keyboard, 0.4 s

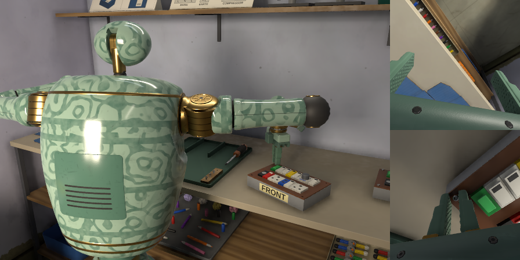R 304 534 1229, 0 100 0, 20 0 -98, 12. L -506 470 1371, 0 100 -1, -98 0 -19, 110. Base. Camera 595, -1 31 95, 100 2 0

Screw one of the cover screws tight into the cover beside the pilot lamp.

R> a1 q49
